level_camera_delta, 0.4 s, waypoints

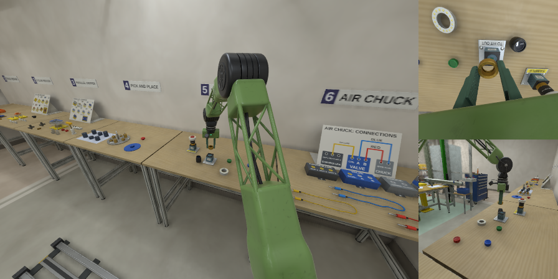R 11 509 848, 0 100 0, -100 0 7, 37. Base. Camera 639, 0 46 89, 100 0 0

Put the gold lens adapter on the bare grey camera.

R491501504500490501490 B500500500
